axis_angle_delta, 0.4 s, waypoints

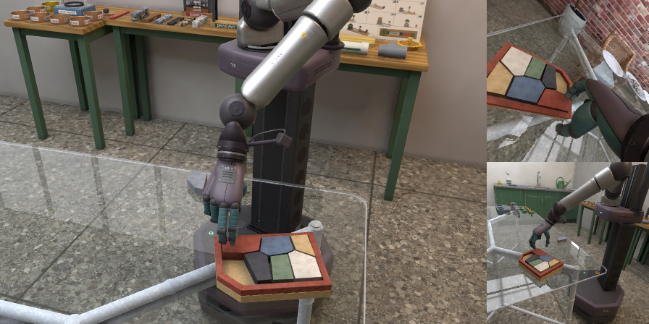R 553 256 67, 0 0 -100, 92 40 0, 60, tips 15 9 124, 24 84 125, 7 84 125, -10 40 64, -22 39 57. Base. Camera 1150 682 659, -71 -48 -51, -57 82 2

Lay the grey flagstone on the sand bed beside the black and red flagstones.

position: -5.0 -7.1 0.0; rotation: 0.01 0.00 -1.00 29.7; gripper: 6.1; thumb: 0.0 0.0 0.0; index: 0.0 0.0 0.0; middle: 0.0 0.1 0.0; ring: 0.0 0.0 0.2; little: 0.0 0.0 0.2
base: 0.0 0.0 0.0
